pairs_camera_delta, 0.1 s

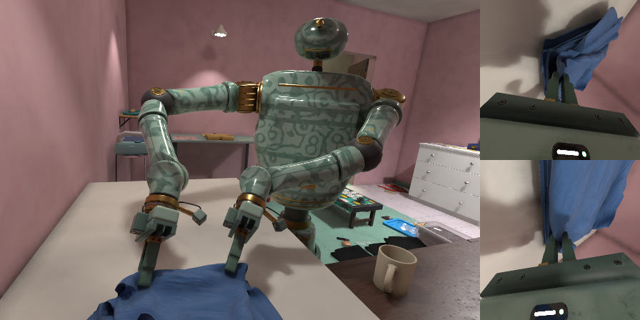R -173 214 444, -6 83 -55, 56 -43 -71, 9. L -19 212 492, -31 74 -59, 20 -56 -81, 7. Base. Camera 1227, 7 -97 -22

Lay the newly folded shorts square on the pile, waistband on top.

R: position x=-1 y=+0 z=+0 rotation rx=+0.0 ry=-0.5 rz=-0.1 grip=+11 | L: position x=+0 y=+0 z=+0 rotation rx=+0.1 ry=+0.0 rz=+0.0 grip=-2
